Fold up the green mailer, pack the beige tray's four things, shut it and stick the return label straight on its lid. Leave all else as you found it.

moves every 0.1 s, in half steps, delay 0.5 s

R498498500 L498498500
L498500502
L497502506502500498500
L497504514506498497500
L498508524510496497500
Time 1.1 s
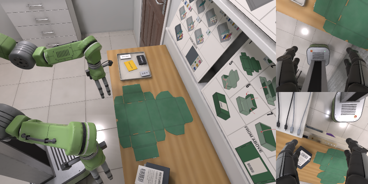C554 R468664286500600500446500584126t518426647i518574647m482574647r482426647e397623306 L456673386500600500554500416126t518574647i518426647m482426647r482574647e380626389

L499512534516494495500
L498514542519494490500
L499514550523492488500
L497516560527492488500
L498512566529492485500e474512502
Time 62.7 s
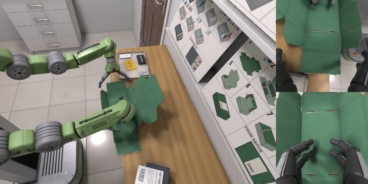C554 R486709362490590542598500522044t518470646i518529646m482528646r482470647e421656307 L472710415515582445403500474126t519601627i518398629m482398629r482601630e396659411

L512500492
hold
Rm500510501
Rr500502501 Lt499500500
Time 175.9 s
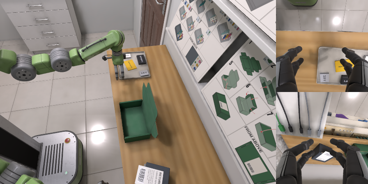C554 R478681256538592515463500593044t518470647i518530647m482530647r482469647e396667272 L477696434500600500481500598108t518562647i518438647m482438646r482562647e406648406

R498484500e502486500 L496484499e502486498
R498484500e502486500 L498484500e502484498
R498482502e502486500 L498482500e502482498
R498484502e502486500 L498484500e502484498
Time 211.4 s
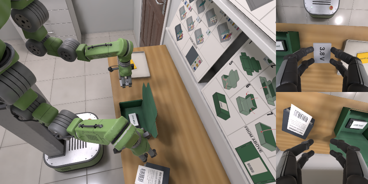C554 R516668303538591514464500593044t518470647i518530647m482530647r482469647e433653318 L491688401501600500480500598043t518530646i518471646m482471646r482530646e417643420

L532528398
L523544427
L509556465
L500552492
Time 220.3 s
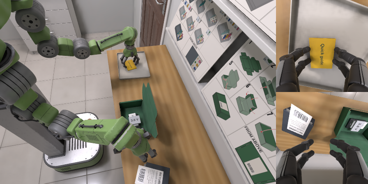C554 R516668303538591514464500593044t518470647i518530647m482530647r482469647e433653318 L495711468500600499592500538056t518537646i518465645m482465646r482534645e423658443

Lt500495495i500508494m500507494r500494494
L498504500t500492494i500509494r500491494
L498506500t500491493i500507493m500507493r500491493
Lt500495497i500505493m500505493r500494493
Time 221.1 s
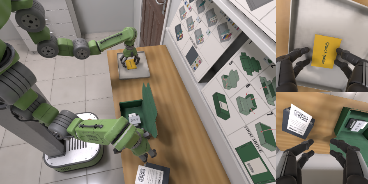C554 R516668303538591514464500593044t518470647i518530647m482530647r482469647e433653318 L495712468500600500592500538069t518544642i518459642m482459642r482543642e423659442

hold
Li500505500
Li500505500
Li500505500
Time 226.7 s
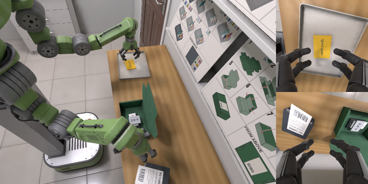C554 R516668303538592514464500593044t518470647i518530647m482530647r482469647e433653318 L495697468500600499595500530056t518536637i518464637m482464636r482536637e424652443

hold
Lt500501500
hold
L498502500t500504503i500497503m500498503r500503503
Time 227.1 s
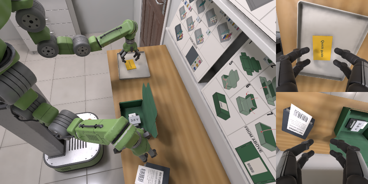C554 R516668303538592514464500593044t518470647i518530647m482530647r482469647e433653318 L495701468500600499595501530064t518539641i518460641m482459642r482540641e424654443

L498508500t500504505i500496505m500496505r500504505
L498514502m500497504
L498516502t500501502
L498514500
hold
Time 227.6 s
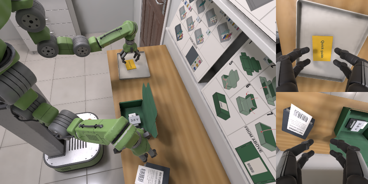C554 R516668303538591514464500593044t518470647i518530647m482530647r482469647e433653318 L495702468500600499595500530064t518540642i518460642m482460642r482540642e424655443

hold
hold
hold
L500512502t500503500i500497500m500497500r500503500
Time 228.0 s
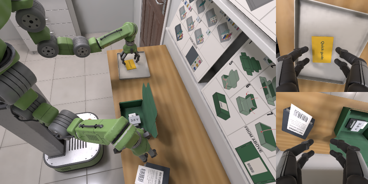C554 R516668303538592514464500593044t518470647i518530647m482530647r482469647e433653318 L495705468500600499595501530073t518544647i518455646m482456647r482545646e423656443

L500522502
L498522500i500498500r500502500
L498516500
L498512500
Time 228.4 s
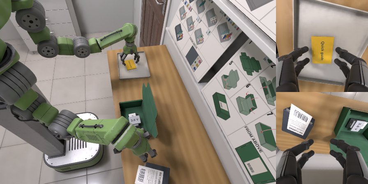C554 R516668303538591514464500593044t518470647i518530647m482530647r482469647e433653318 L495706468500600499595500530072t518544647i518456647m482456647r482544647e423657443

L500506500
L498504500
Lr500501500
hold
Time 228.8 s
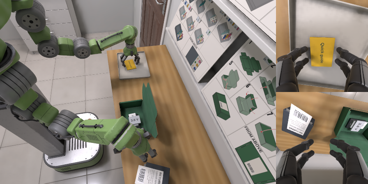C554 R516668303538592514464500593044t518470647i518530647m482530647r482469647e433653318 L495710468499600499595501530077t518546647i518453647m482453647r482547647e423658443

hold
L498504500t500494496i500506496m500505496r500494496
L498506500t500490490i500511488m500511488r500489488
L498508500t500489492i500509496m500510496r500490496
L498504502t500491500i500511499m500512500r500488499
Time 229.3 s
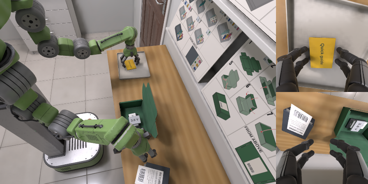C554 R516668303538591514464500593044t518470647i518530647m482530647r482469647e433653318 L495711468500600499595500530077t518547647i518453646m482453647r482546646e423659443

L498504502t500496502i500507500m500507501r500493500
Lt500497500i500508498m500508498r500492497
L498510500t500497498i500509497m500509497r500491497
L498510500t500496498i500510497m500510497r500490497
Lt500495499i500511497m500511498r500489497
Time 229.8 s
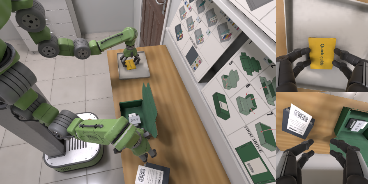C554 R516668303538592514464500593044t518470647i518530647m482530647r482469647e433653318 L495712468500600499595500530057t518536638i518463639m482463639r482537639e423659443

Lt500494499i500512497m500512498r500488497
Lt500493498i500513496m500513497r500486496
Lt500492498i500515496m500515497r500485496
hold
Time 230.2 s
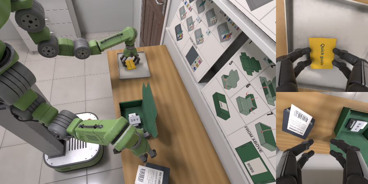C554 R516668302538591515464500593044t518470647i518530647m482530647r482469647e433653318 L495712468500600500595500530055t518535640i518464640m482464640r482536640e423659443

Lt500490497i500517495m500517496r500483495
hold
Lt500489497i500519495m500519495r500481494
hold
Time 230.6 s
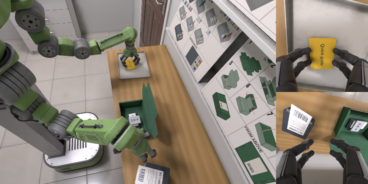C554 R516668302538591514464500593044t518470647i518530647m482530647r482469647e433653318 L495712468500600500595500530055t518535640i518464640m482464640r482536640e423659443

Lt500488497i500519495m500519495r500480494
L496506501t500488497i500518495m500518495r500479494
Li500518494m500518495
Lt500489497i500519494m500519495r500480494
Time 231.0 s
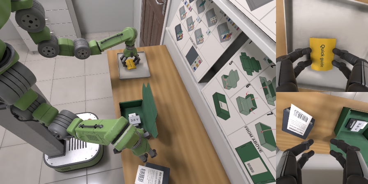C554 R516668303538591514464500593044t518470647i518530647m482530647r482469647e433653318 L495712468500600499595500530052t518534639i518466639m482465639r482535639e423659443

hold
Lt500489497i500519493m500519494r500480493
Lt500488496i500519493m500519493r500479492
L496498499
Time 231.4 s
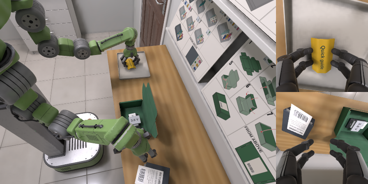C554 R516668302538591514464500593044t518470647i518530647m482530647r482469647e433653318 L495713468500600500596500530045t518530638i518470639m482469639r482531638e423659443

L496492499t500488496i500520492m500520493r500478491
L498484500
L498480502t500488496i500520491m500521492r500478491
L498478502t500488496i500520491r500478490
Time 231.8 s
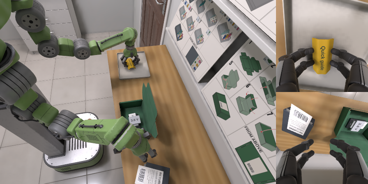C554 R516668303538591514464500593044t518470647i518530647m482530647r482469647e433653318 L495713468500600499595500530040t518529638i518472638m482472639r482529638e423659443

L498476500t500487496i500520491m500520492r500478490
L498470500t500491497i500516493m500516494r500481492
L500464500t500498500i500507498m500508498r500490497
L498452500t500503501i500501500m500500501r500498499
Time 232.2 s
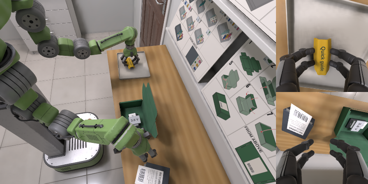C554 R516668303538592514464500593044t518470647i518530647m482530647r482469647e433653318 L495711468500600499595500530035t518526638i518475638m482475638r482526638e423659443

L498442500t500505501i500496501m500496501r500502500
L498438502t500499499i500502498m500502499r500496498
L498444502i500508497m500508497r500491497
L498466500t500492497i500512496m500512497r500487496
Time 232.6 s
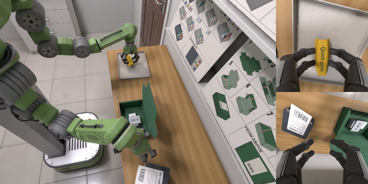C554 R516668303538592514464500593044t518470647i518530647m482530647r482469647e433653318 L495706468500600499595500530032t518525637i518477637m482476637r482524637e423657443

Lt500492498i500514496m500514497r500485496
Lt500491498i500515496m500515497r500484496
Lt500491498i500516496m500516496r500483496
L497500495500498500500t500490497i500517495m500516496r500482495
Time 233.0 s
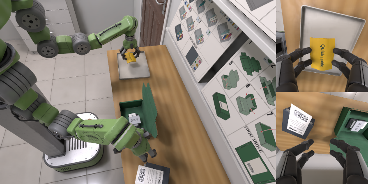C554 R516668303538591514464500593044t518470647i518530647m482530647r482469647e433653318 L495693468500600500595500530054t518535640i518465640m482465640r482536640e424651443

L494498470500484500500t500490497i500517495m500517495r500482494
L489494441500466500500
L485492411500452500500t500489497i500518494m500518495r500481494
L481492390500440500500i500518494m500518495r500480494e472492458
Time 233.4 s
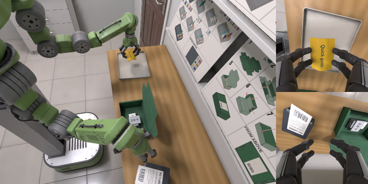C554 R516668303538592514464500593044t518470647i518530647m482530647r482469647e433653318 L495691468500600499595500530051t518533640i518466640m482466640r482535639e425648443

L479492380498432502500t500489496i500519493m500519494r500480493e472492458
Re504506499 L480490376498430502500t500489497i500519493r500480493e473490460
L480492376498430502500t500489496i500519493m500519493r500479492e481494462
L482494376498430502500e489500463
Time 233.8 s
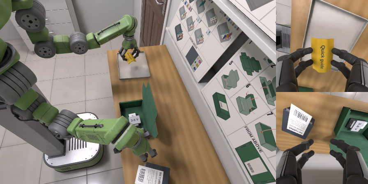C554 R516668303538592514464500593044t518470647i518530647m482530647r482469647e433653318 L494690460500600500589500546047t518531639i518469639m482468639r482533639e422648440

L494494374498430500500t500488496i500519492m500519493r500479492e505498464
L506496375498430500500i500520492m500520493r500479491
L519498375498430502500t500488496r500478491
L527500375498434500500i500520491m500520492r500478490
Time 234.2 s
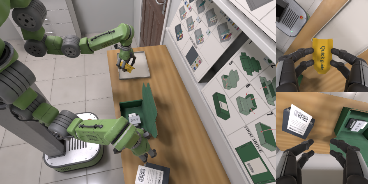C554 R516668302538592514464500593044t518470647i518530647m482530647r482469647e433653318 L489688433500600500556500583041t519529639i518472639m482472639r482530639e415646431

L530502371498458500500t500488495i500520491m500520492r500477490
L530502367498484500500
L533500366t500488496i500519492m500520493
L535502366496500497500t500494499i500513495m500514496r500485494
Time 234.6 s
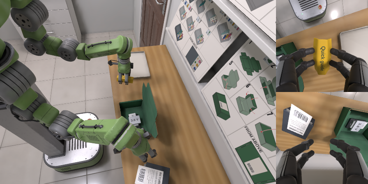C554 R516668303538592514464500593044t518470647i518530647m482530647r482469647e434654318 L489688407500600500507500600036t519527638i518474638m482474638r482527638e415645423

L535512374t500499500i500506498m500506498r500492497
L530524392t500503501i501500500m500500501r500498499
Re502498498 L518540430t500504501i500498500m500497501r500500499e529506457
L509554467t500498499i500503498m500503499r500494498
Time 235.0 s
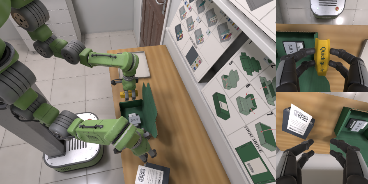C554 R516668302538592514464500593044t518470647i518530647m482530647r482469647e434654318 L495688382499600501481499598032t519525637i518477637m482476637r482525637e425639411

L502544490t500493498i500511496m500511497r500488496
L500526500t500490497i500515496m500514496r500485496
L500518502i500516495m500516495r500483495
L498516502t500490497i500517495m500517495r500482495
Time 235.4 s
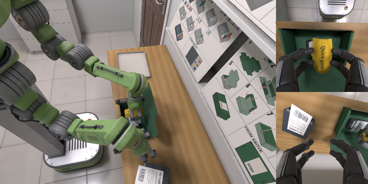C554 R516668302538591514464500593044t518470647i518530647m482530647r482469647e434654318 L503693353499600500481499598047t519532640i518469639m482469640r482532639e437632396

L498508502
Lt500489497i500517495m500517496r500481494
Lt500489497i500517495m500517495r500480494
Lt500489496i500518494m500518494r500480493
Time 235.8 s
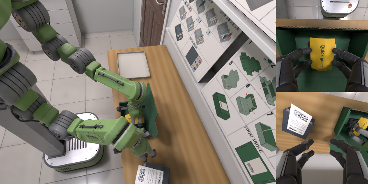C554 R516668303538592514464500593044t518470647i518530647m482530647r482469647e434654318 L504701351500600500481500598052t519534640i518466640m482466640r482535639e439636393

Lt500489496i500519493m500518494r500480493
Lt500489496i500519493m500519494r500480493
Lt500493500i500516496m500516497r500483496
Lt500504506i500502505m500502505r500497505
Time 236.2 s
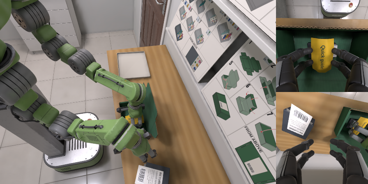C554 R516668302538591515464500593044t518470647i518530647m482530647r482469647e434654318 L504703351500600499481501598047t519532639i518468639m482468639r482533639e438638393

Lt500524510i500478511m500478511r500520511
Lt500534507i500461507m500461507r500536507
Lt500533503i500460503m500460502r500537502
Li500473498
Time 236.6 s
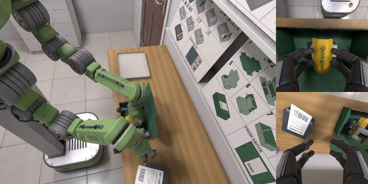C554 R516668302538591514464500593044t518470647i518530647m482530647r482469647e434654318 L504703351500600499481501598041t519529638i518472638m482472639r482530638e438638393

Lt500509499
Lt500505499
L498498502t500504499
Lt500504499
